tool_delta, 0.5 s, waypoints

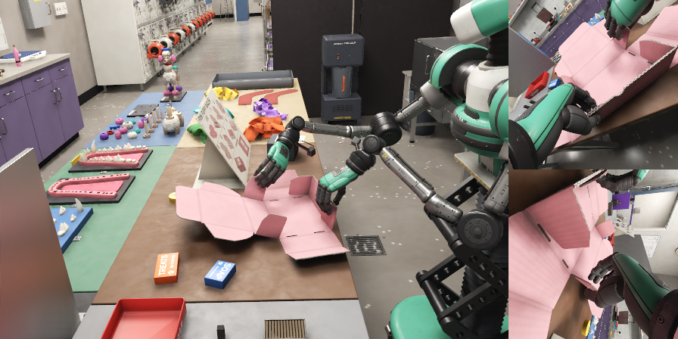R -5 610 1291, -71 70 -8, 10 -1 -99, 18, tips 15 31 124, 20 63 125, 5 63 126, -13 63 122, -28 65 109. L 187 620 1120, -6 100 0, 100 6 8, 3, tips 16 -40 123, 21 -60 123, 4 -56 125, -12 -56 122, -27 -58 109. Base. Camera 1476, -2 40 92, 100 5 0

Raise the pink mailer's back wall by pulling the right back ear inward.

R492509510496500496500t500499500i500500500m499501499r500501500l500501500 L499500506498499500497t500469484i499511495m502525484r500499500l500499500 B500500500
